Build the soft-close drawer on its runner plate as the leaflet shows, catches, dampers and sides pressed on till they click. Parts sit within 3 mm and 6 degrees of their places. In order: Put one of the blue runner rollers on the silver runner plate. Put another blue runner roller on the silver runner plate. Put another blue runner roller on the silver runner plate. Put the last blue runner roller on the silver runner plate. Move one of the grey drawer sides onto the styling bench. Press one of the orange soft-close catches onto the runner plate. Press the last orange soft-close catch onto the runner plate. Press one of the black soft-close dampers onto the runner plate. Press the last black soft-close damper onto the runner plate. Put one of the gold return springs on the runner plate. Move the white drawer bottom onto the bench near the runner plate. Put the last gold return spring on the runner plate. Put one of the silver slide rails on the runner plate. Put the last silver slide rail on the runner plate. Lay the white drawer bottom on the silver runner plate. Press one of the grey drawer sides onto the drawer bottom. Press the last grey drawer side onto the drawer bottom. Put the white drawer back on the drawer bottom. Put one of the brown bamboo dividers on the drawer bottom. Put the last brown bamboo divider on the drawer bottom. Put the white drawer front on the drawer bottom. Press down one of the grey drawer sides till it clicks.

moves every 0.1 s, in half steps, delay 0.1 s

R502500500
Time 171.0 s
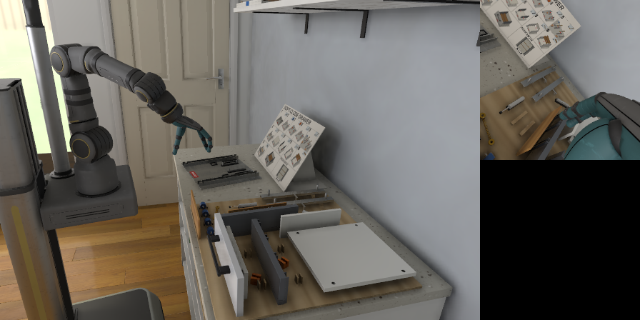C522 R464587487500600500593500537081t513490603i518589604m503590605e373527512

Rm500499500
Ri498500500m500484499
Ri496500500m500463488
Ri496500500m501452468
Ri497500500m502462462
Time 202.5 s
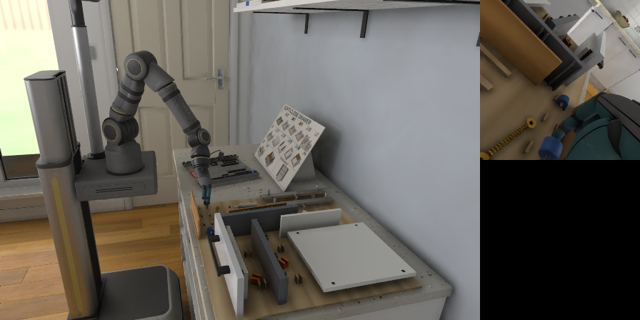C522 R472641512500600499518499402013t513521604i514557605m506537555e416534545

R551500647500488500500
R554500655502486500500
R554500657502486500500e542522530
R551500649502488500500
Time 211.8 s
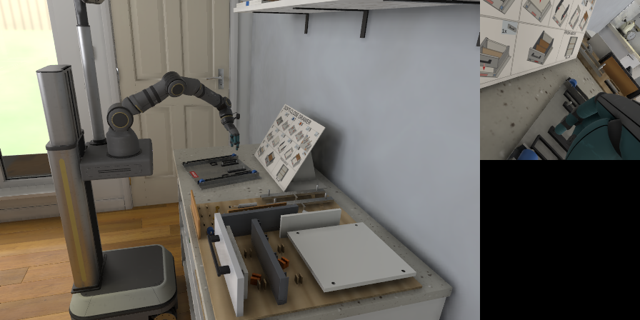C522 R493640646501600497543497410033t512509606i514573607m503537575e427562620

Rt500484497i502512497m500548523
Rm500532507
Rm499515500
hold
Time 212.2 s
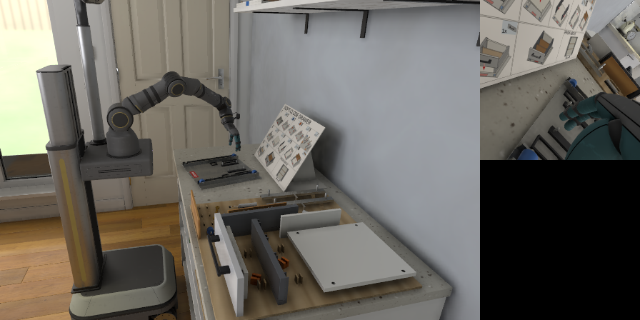C522 R493640646501600497543497410081t512490603i517588604m504585606e427562620

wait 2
Rm500501500
hold
B500497500
B500489500
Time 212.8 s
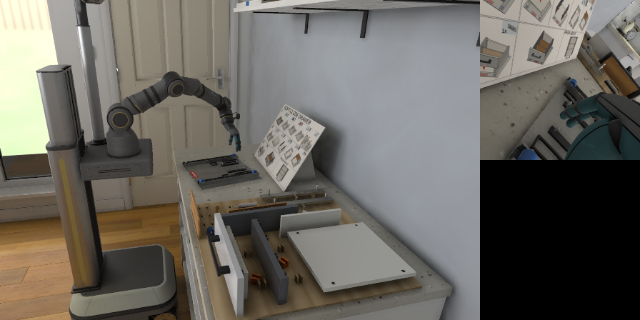C522 R493640646501600497543497410081t512490603i518589604m503589606e427562620

B500477500
B500465500
B501455501
B501446501
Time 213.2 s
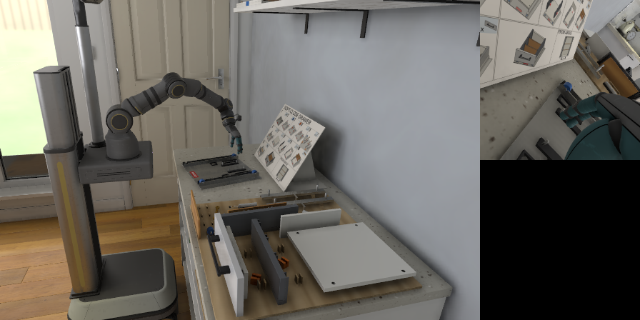C522 R495640635501600497543497410081t512490603i518589604m503590606e429562611

B500439501
B500434500
B501432500
B501432501
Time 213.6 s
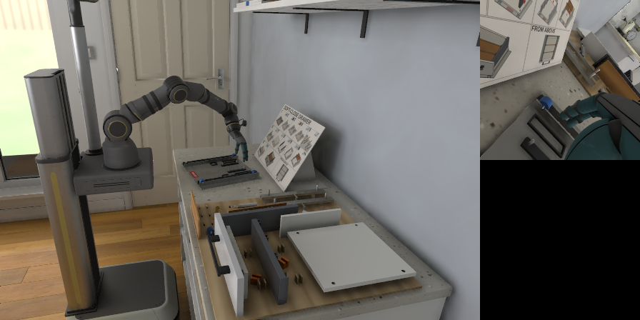C522 R502640610501600497543497410081t512490603i518589604m503590606e435562588

B500435501
B500440501
B500447501
B501456500
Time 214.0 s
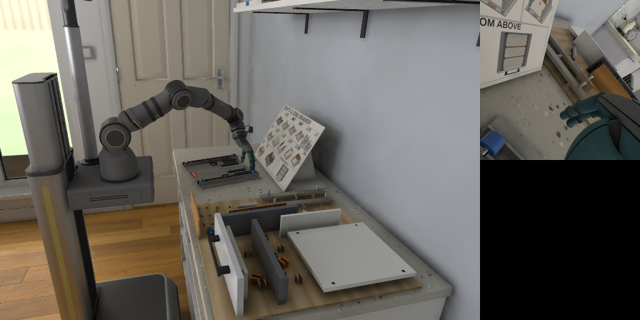C522 R509640585501600497543497410081t512490603i518589604m503590606e442562562

B500467500
B500479500
B500491500
hold
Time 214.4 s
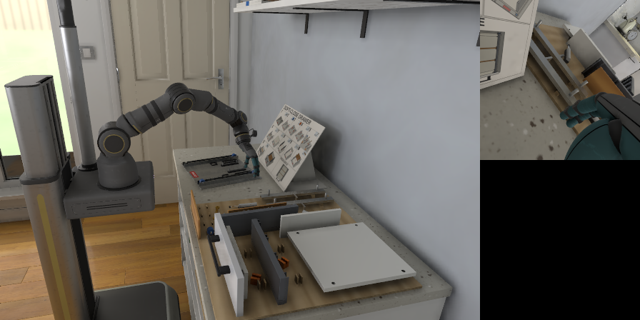C522 R512640573501600497543497410081t512490603i518589604m503590606e446562548

hold
hold
hold
hold
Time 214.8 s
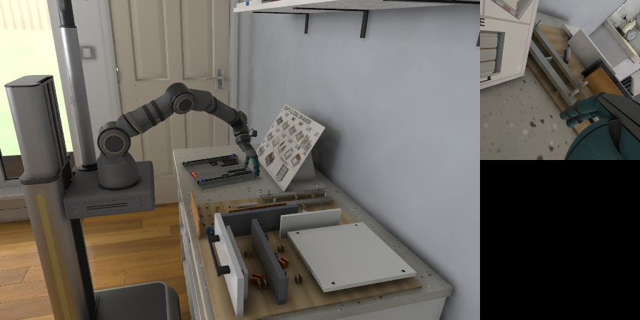C522 R512640574501600497543497410081t512490603i518589604m503590606e446562547

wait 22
R500470498t500507502i500495502m500498500
R499440492t500513502i500488502m500492500
R496406468500494500500t500516501i500485501m500488500
R493392438500486500500t500512500m500489500
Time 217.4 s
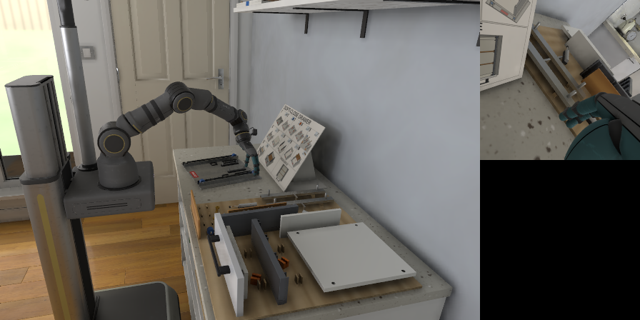C522 R512637574501600497543497410079t512494604i518585606m503587606e446560547

R487402399500476500500t500510500i500492499m500489500
R481426367500470502500t500511500i500490500m500488500
R479456345500462502500t500513500i500488500m500488500
R477478333500458502500t500507500i500489500m500488500e410420414
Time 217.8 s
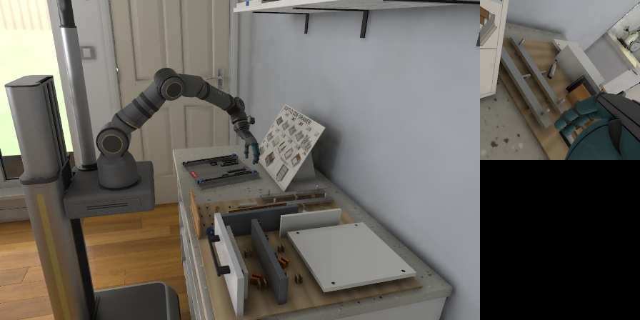C522 R510622561502600498552497415050t512509605i518571605m503573606e437546537

R475492328500454502500i500495500m500495500
R474498326500450502500t500503500i500497500m500494500
R474500326500448502500i500498499m500499499
R475500328500444502500t501507499i500494499m500497499
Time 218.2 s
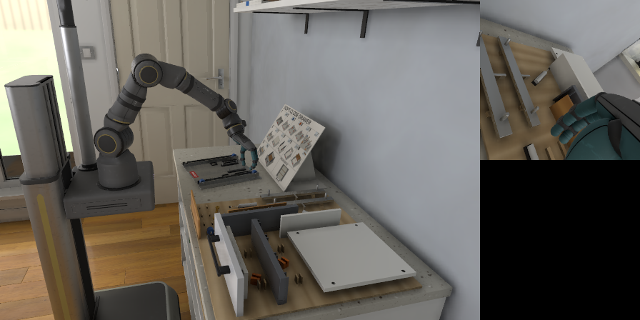C522 R507619536501600498571498429033t512517605i518561605m503563606e423534525

R475500328500444502500t500501500i500499500m500499500
R475500330500442502500
R478498335500444500500t500498500m500499500
R480498343500446498500m500499500
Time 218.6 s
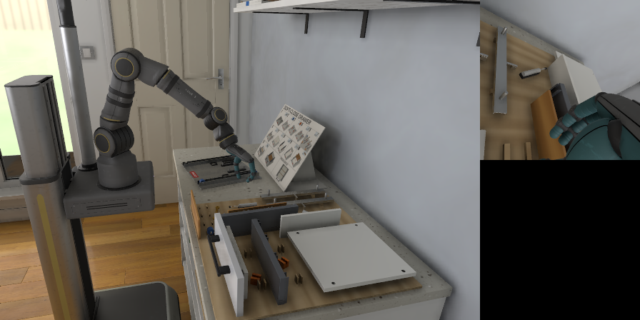C522 R503620509500600499588500453027t513520605i518558605m503560605e413530519

R482496341500448498500i500501500
R482496335500448498500
R481494327500448498500
R478492323500448498500
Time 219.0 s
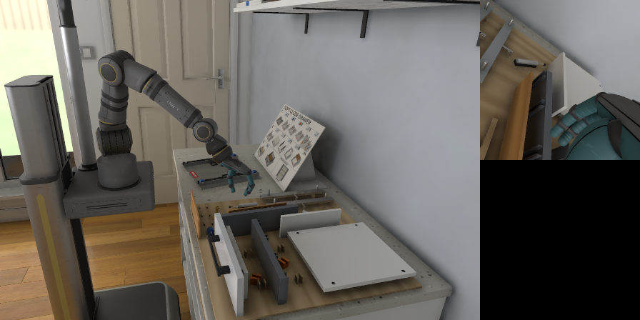C522 R500620486499600500598501480028t513519604i518559605m503560605e409533504

R476492324500450498500
R474496326500454498500
R476500336500460498500
R477502350500466500500
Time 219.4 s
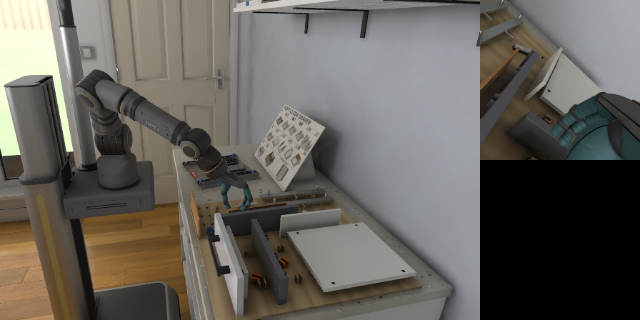C522 R497619459500600500600500507028t513519604i518560605m503560605e402546480

R482504373500474500500
R484502397500482500500
R490502429500488500500
R493500458
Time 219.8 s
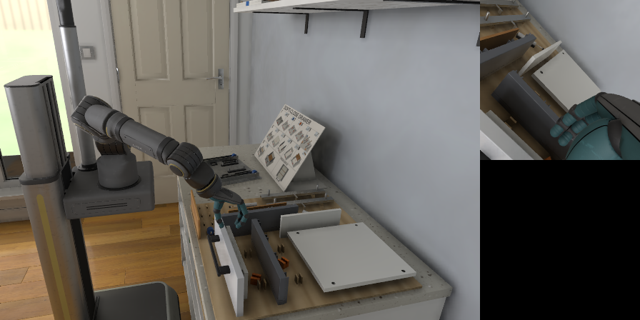C522 R493619438500600500597500523028t513519604i518560605m503560605e403559470

R498500482
hold
hold
hold
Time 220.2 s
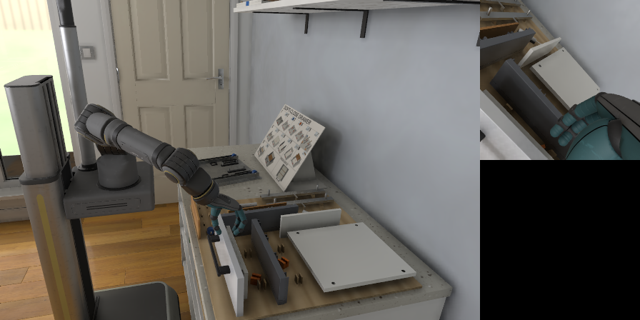C522 R492619432500600500597500525028t513519604i518560605m503560605e405563468

hold
hold
hold
R502500504
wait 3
R500502502
R500522502
R498544502498502500500
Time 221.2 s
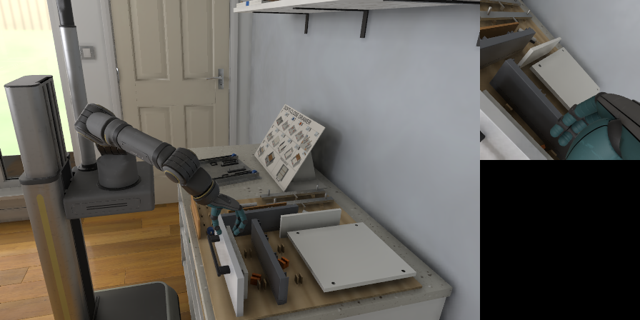C522 R493619433500600500597500525028t513519604i518560605m503560605e405563468

R498558502
R500556502e495522489
R500540502
hold
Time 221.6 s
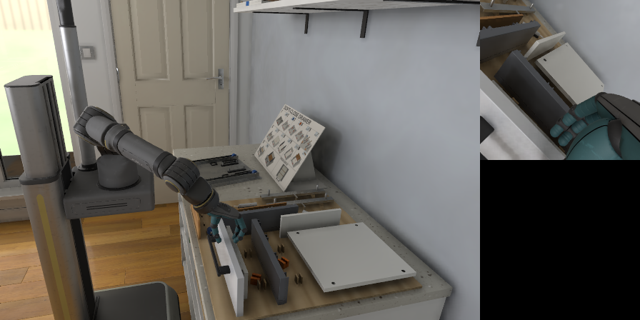C522 R492627433500600500597500525028t513519604i518560605m503560605e404565467

hold
hold
hold
hold
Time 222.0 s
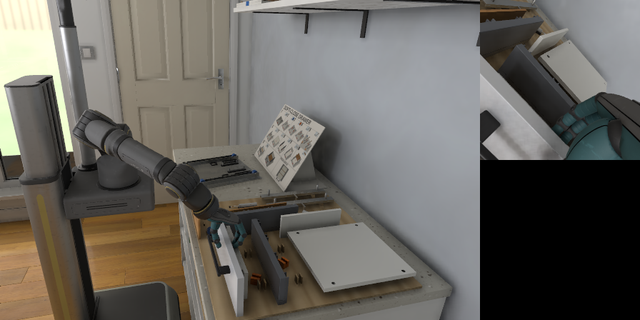C522 R492629433500600500597500524028t513519604i518560605m503560605e404566466

Rt500505500i500495500m500495500
hold
Ri500495500m500495500
Rt500504500i500495500m500495500
Rt500504500i500495500m500495500
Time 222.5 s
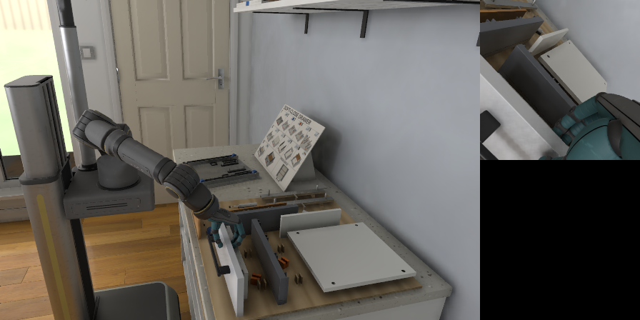C522 R492629433500600500597500524019t513523604i518555605m503555605e404566466

Ri500495500m500495500
Rt500504500i500494500m500500499
Rt500504499i500497499m500498499
Rt501512496i500493497m500496498
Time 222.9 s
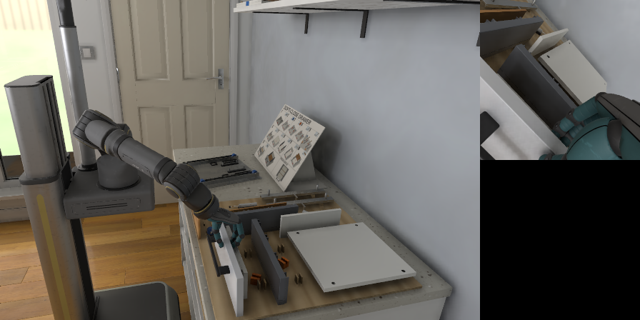C522 R492629433500600500597500525014t513525605i518551606m503552605e404566466

Rt502519493i499488495m500493498
R502496498t502519493i499487495
R502488496t502519493i499486495m500492497
R504484485
R509486473
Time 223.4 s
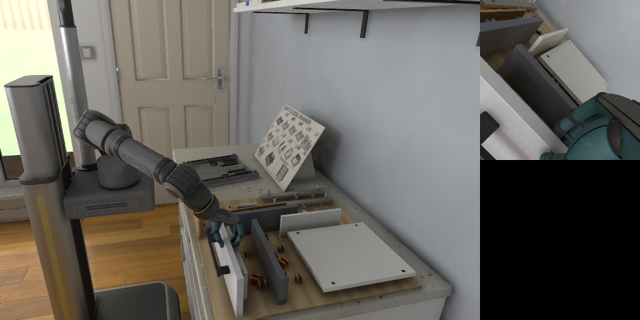C522 R492629432500600500597500525011t513527604i518550605m503551605e404567466

R512490462500500500500i499487495m501493497
R511492458
R510498465
R507504477
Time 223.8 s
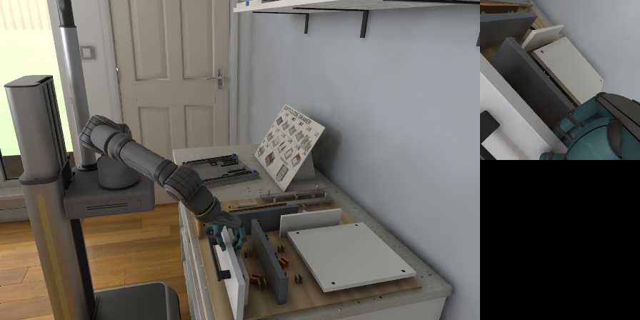C522 R494628427500600500597500525011t513527604i517550605m503551605e408570466

R505508487
hold
hold
hold
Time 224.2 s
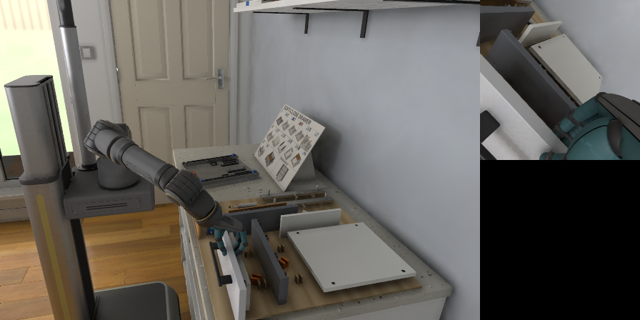C522 R494629424500600500597500525011t513527604i517550605m503551605e411573466

hold
R500496502
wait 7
R500500502t500514495i500491496m500495498
Rt500504499i500497499m500499499
Rt500499500i500501500m500501500
Rt500499500i500502500m500502500
Rt500499500i500502500m500502500
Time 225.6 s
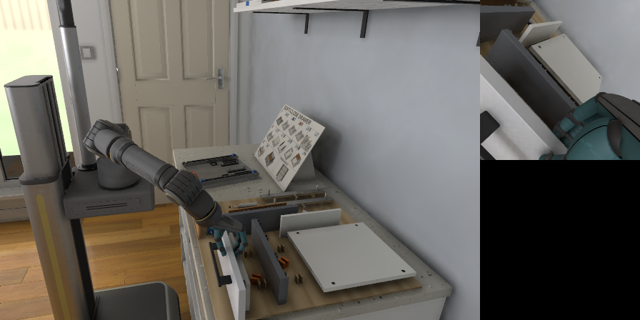C522 R494629424500600500597500525014t513525605i517551605m503551605e411573465

Rt500498500i500503500m500503500
Rt500496500i500506500m500505500
Rt500495500i500505500m500505500
Rt500497500
Rt500499500
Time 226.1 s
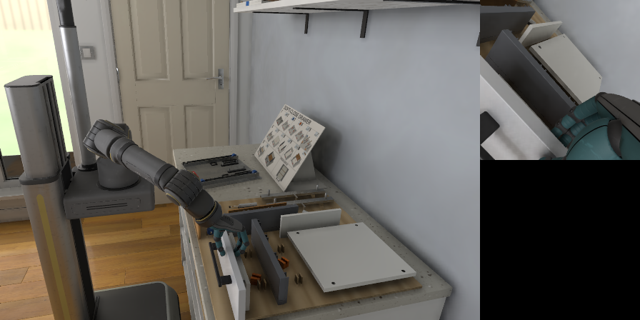C522 R494629425500600500597500525022t513521605i517556605m503556605e411573466

R502496500t500501500
R502486500
R502474500
R502458500
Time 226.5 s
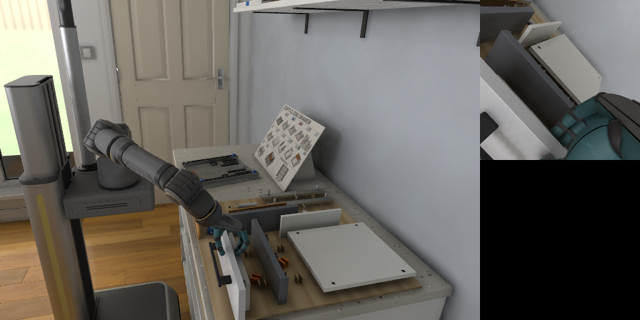C522 R494628424500600500597500525024t513521605i517558605m503558605e411573466

R500450502
R500458502
hold
hold
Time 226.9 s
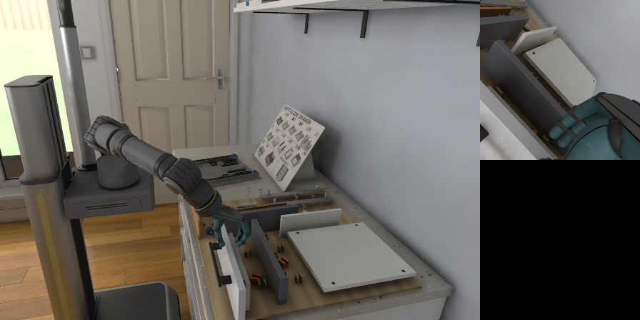C522 R494622424500600500597500525024t513521605i517558605m503558605e411570467

R502496502
hold
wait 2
Rt500496501i500505501m500496498
Rt500486502i499516502m501486487
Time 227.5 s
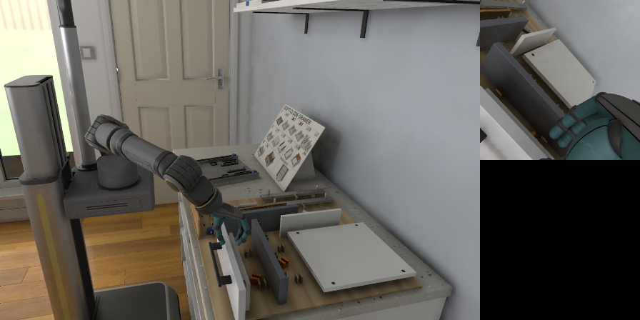C522 R495621424500600500597500525024t513521605i517558605m503558605e411570467

Rt500476500i497526500m501478471
Rt501474498i496526497m501484467
Rt500480497m501493471
Rm501498485
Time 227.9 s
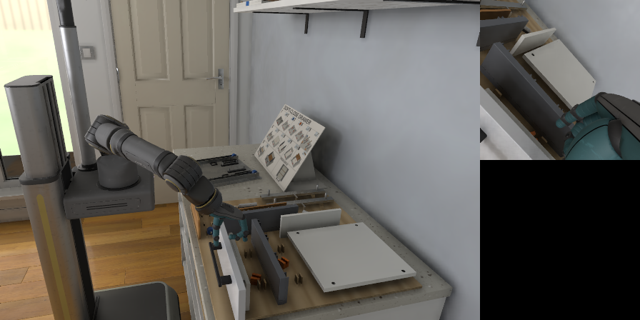C522 R495621424500600500597500525046t513501606i515582606m504537580e411570467

hold
Rm500500496
hold
B500499500
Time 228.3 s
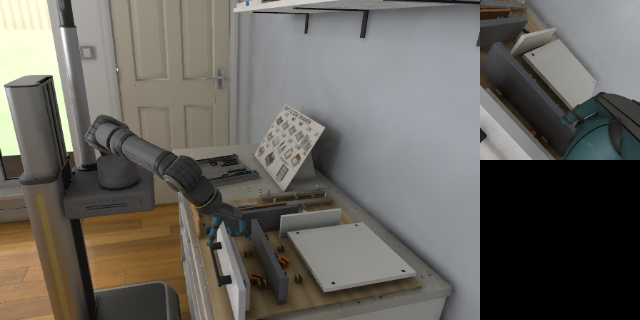C522 R495621424500600500597500525058t513490603i513585605m505536564e411570467

B498491499
B495478498
B492464497
B490452496
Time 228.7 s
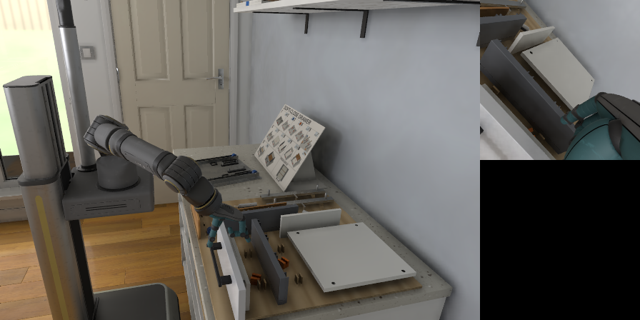C522 R494621421500600499597500524059t512490603i513585605m505537562e411570463

B489444495
B488440495
B487440495
B488445495
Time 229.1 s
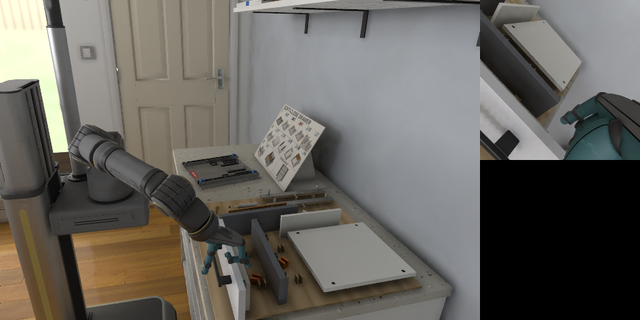C522 R494621396500600500597500523059t512490603i513585605m505537562e412570440

B490453495
B492464497
B495478498
hold
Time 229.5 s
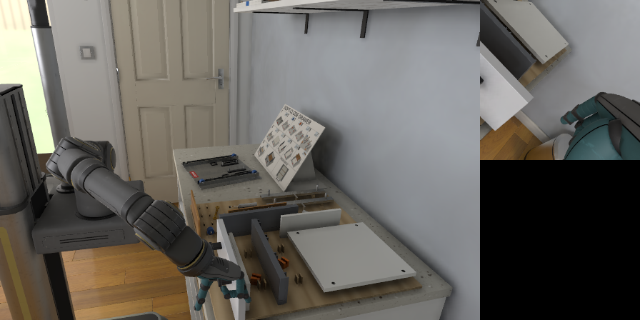C522 R493621374500600500598500522059t512490603i513585605m505537562e412570419

hold
hold
hold
R496488523500494500500t500501500i499499500
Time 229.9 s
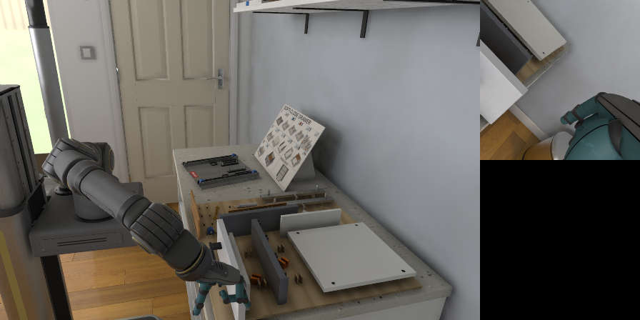C522 R493621372500600500598500522059t512490603i513585605m505537562e411570417

R494476553500488500500t500506501i499493500
R488474594500476500500t500512501i499489500
R482480625500464500500t500515501
R478488649500450500500t500513500i500491499
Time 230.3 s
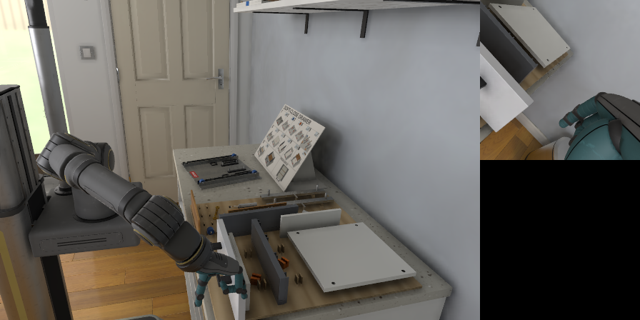C522 R493619378500600500596500527050t513495604i512578606m505537562e408565418

R476494664500440502500t500511500i500491500
R475498670500430502500t500505500i500495500e463470514
R475500672502424502500t500504500i500496500e475482509
R475500672502420502500t500503500e487490506
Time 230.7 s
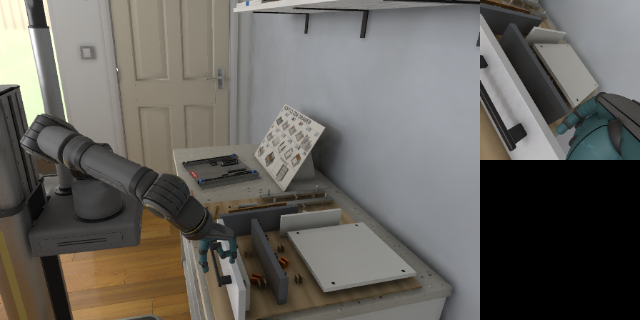C522 R489617401500600499585501553031t513509605i512568605m505537562e400557421

R475498670502418502500t500503500
R475498668502418500500i500496500
R475498668502416500500t501508499i501489499m500500498
R475500668502418500500t500502500i500497500m500499500
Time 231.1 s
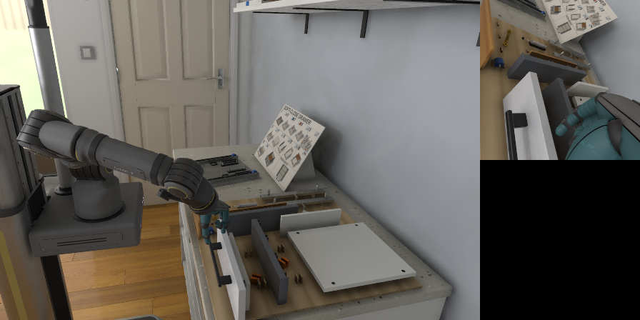C522 R486617427500600499556501583027t513512605i512566605m505537562e399555422

R477500670502418502500t500499500i500502500m500500501
R477506672502422502500t500497500
R477514670502426502500t500498500i500504500
R475538658500434500500
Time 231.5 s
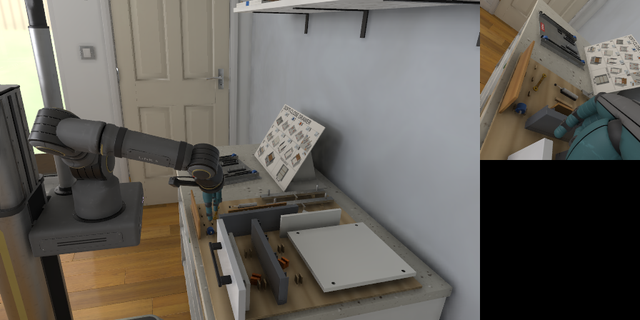C522 R482617453500600499516501599024t513513604i513564605m505537562e404555423

R478566641500444500500e575528506
R484590606500458500500e573538502
R490604572502472500500
R494598539
